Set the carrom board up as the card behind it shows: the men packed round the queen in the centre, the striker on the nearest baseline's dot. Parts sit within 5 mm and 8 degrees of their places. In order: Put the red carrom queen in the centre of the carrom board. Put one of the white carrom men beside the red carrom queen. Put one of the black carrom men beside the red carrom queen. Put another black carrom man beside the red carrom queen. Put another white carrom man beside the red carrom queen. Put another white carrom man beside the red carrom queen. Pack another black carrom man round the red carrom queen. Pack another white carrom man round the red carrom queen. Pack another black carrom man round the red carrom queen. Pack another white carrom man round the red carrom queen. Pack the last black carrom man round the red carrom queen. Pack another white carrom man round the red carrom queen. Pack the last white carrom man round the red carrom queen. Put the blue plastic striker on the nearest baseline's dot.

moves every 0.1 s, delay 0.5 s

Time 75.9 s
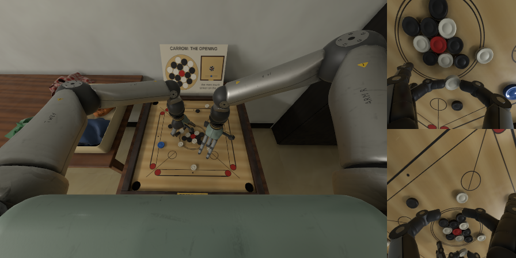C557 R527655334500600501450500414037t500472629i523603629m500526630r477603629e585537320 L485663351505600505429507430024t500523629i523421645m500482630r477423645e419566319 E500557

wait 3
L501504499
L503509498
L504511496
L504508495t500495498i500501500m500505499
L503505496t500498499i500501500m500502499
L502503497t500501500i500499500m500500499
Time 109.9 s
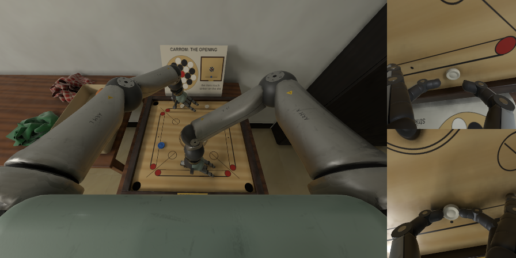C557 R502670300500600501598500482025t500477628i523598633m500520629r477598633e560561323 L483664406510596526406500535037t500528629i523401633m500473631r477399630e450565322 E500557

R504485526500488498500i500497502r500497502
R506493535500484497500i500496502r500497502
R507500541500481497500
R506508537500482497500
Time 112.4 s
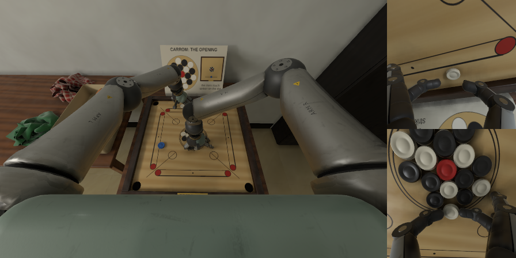C557 R506668329507600503597493525026t500477629i523581644m500521630r477586642e561553324 L483664406510596526406500535037t500528629i523401633m500473631r477399630e450565322 E500557

R504503487499500504500t500507500m500495500r500511491
R502501491499500503500t500505500m500495500
Rm500495500
Rt500502500
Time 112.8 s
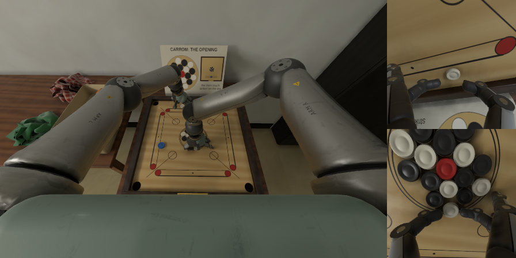C557 R507668327506600503596493525032t500474629i523584643m500524630r477588640e562554324 L483664406510596526406500535037t500528629i523401633m500473631r477399630e450565322 E500557

R499499502t500503500
R498499507t500500499i500499500m500497499r500499501
R497499510t500500499i500500499m500499500r500501500
R498499508t500500499i500500499e496498500
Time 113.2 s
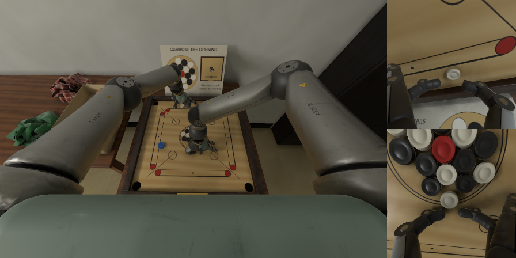C557 R508669323502600501597498525020t500480629i523602630m500518631r477602629e566555324 L483664406510596526406500535037t500528629i523401633m500473631r477399630e450565322 E500557

R499499505t500501500m500501500e497498500
Ri500500501e499500500
R500499499i500501500m500501500 L499499497
R500492496
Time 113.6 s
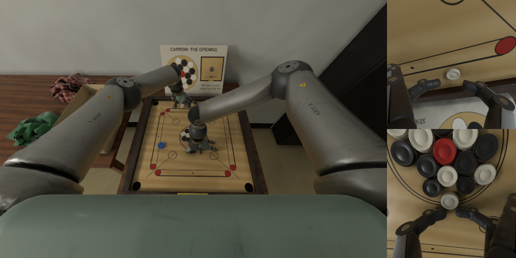C557 R507669325502600501597498525014t500482629i523601630m500514630r477602629e565555324 L483664406510596526406500535037t500528629i523401633m500473631r477399630e450565322 E500557

R501484495t500498500m500502500
R504479499500501500500t500495500m500506500
R506478506500503500500t500491500m500509500
R510482515500505500500t500491500m500510500
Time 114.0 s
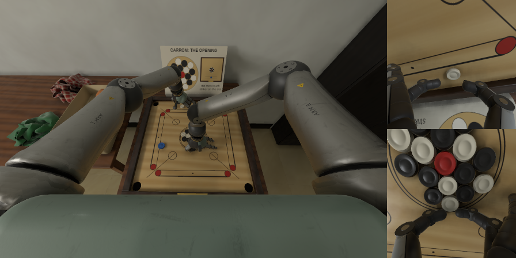C557 R507670327502600501597498525015t500483629i523603629m500515630r477603629e564555324 L483665406510596526406500535037t500528629i523401633m500473631r477399630e451566322 E500557

R515487523500507501500t500493500
R521493532500510501500
R524497537499511501500m500501500
R525499539499512501500
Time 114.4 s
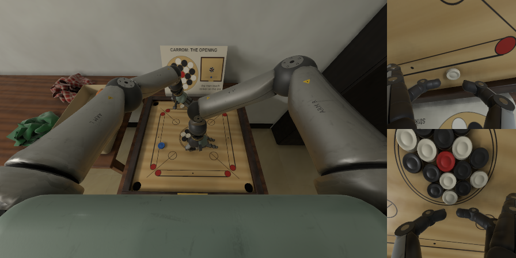C557 R508663326502600501597498524021t500480629i523602630m500518630r477603629e568549324 L483665406510596526406500535037t500528629i523401633m500473631r477399630e450566322 E500557

R525499539500512501500
R521497533501510500500
R517495527501509500500
R511495518500506500500
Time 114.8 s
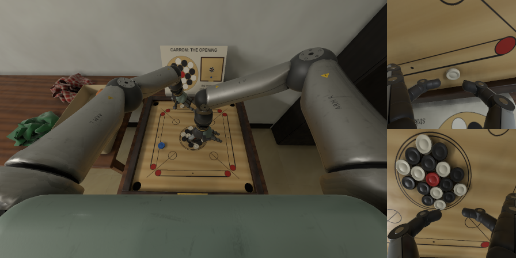C557 R515658338501600501599499512036t500473628i523601630m500526630r477603629e575547323 L483665406510596526406500535037t500528629i523401633m500473631r477399630e450566322 E500557

R507496511500503500500
R503498504
hold
hold
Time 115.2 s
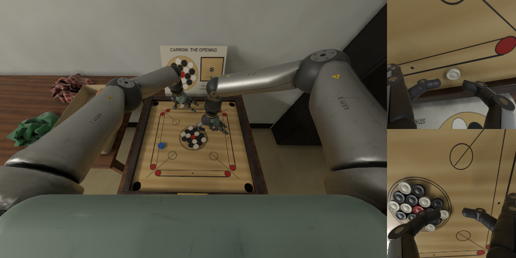C557 R525658354500600500600500495037t500472629i523601630m500526630r477603629e580547322 L483665406510596526406500535037t500528629i523401633m500473631r477399630e450566322 E500557

hold
hold
R500498501 L499508499500500501500
R501497503 L498515500e531524491
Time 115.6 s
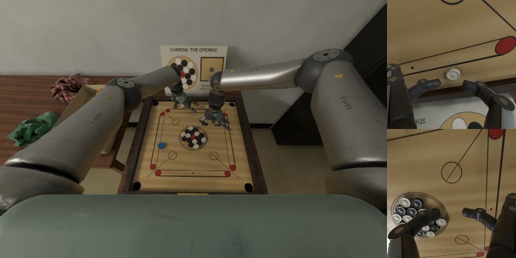C557 R528657359500600500600500491037t500472629i523601630m500526630r477603629e580547322 L483665406510596526406500535037t500528629i523401633m500473631r477399630e450566322 E500557

R503495506e497496500 L500514499e526522491
R504493509 L499508498500500500500t500497500m500502500r500499499e516513494
R504491512 L500504496t500493500i500498498m500505500
R506491514 L499504495t500494500m500508500
R507490516 Li500499499m500505500
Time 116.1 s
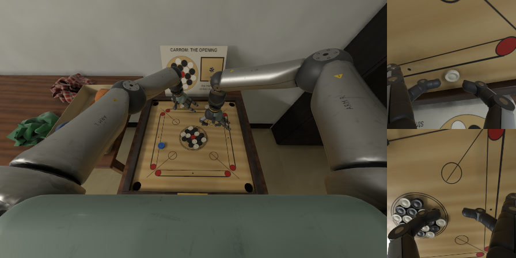C557 R528656360500600500600500491037t500472629i523601630m500526630r477603629e580546322 L483668407509596526406500535037t500528629i523401633m500473631r477399630e457570320 E500557

R507490517 Lt500498500m500505500
R507490516 Lt500502499m500501499
R506489516 Lt500501499i500501501m500505498r500500499
R506490516 L499501496t500500499i500504503r500502502
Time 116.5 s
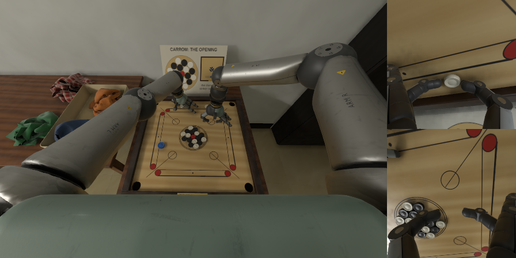C557 R530652365500600500600500491037t500472629i523601630m500526630r477603629e579544322 L483670407510596525406501535029t500524629i523398630m500478631r477399631e460573319 E500557

R506490516 L499500496t500497499i500505505m500505498r500503503
R507490515 L499494496t500496499i500506505m500504499r500502502e499498501
R507490515 L498488495i500506505r500502502
R505491513 L499482490500501501500t500496499i500505504m500505499r500503502
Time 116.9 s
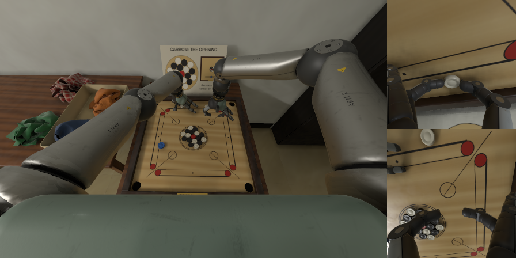C557 R533648373500600500600500491037t500472629i523601630m500526630r477603629e577542323 L482670407511596525406501535026t500524629i523398629m500480630r477400631e460573319 E500557

R504492511 L499477483499502501500i500506505m500506498r500504503
R502494506 L500477473499504500500i500506504m500505498r500504503e455485506
R501496502 L502479464498506500500i500504503r500504503e454491500
R501498500 L503487453497508500500e457495497
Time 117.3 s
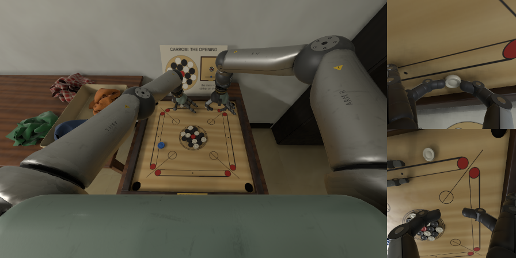C557 R536644380500600500600500491037t500472629i523601630m500526630r477603629e574540323 L482668407510596525406501535024t500523629i523403634m500481630r477403634e457570320 E500557

L505496443496510499500t500496498i500504502m500506497e460498495
L505500439495510499500t500495498i500503502m500507497r500502501e466501493
L505501438495510500500i500504502m500508497e473501493
L504501437495510500500t500494497i500505503r500503502e477502493
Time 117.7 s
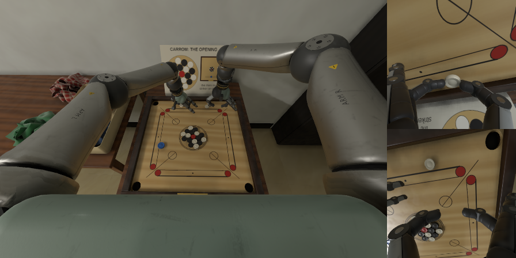C557 R537642383500600500600500491037t500472629i523601630m500526630r477603629e572540323 L483659397511597523408500540024t500523629i523409638m500482631r477408638e435562322 E500557

L504501438495510500500m500509496r500504502e480502493
L505503439495510500500i500504502e485503494
L505506439495511500500
L504510446496509501500i500502501r500504502
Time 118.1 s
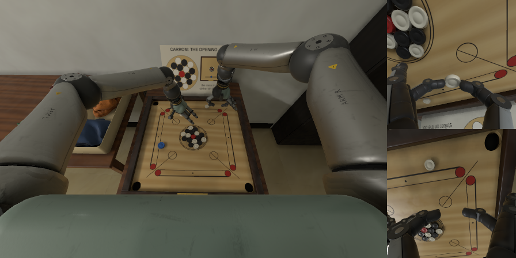C557 R538642384500600500600500491037t500472629i523601630m500526630r477603629e572540323 L485657372514598517415503553024t500523629i523412640m500482631r477411640e418561319 E500557

L503515455496507501500t500495498i500503501m500508497r500505502
L503513469497505500500m500507497
L501508482498504500500t500497499i500501500m500504498
L500503491i500497498r500497499
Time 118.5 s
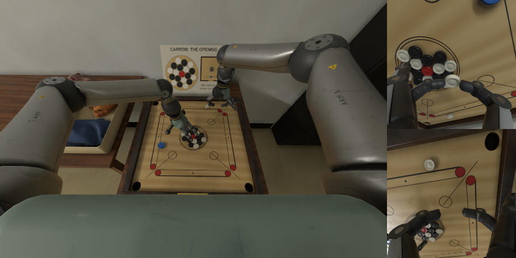C557 R538642384500600500600500491037t500472629i523601630m500526630r477603629e572540323 L487658345516598509424506565024t500523629i523418643m500481631r477415642e410563316 E500557

Li500494497r500495497
Li500494497r500494497
hold
Li500497498m500505498r500497498
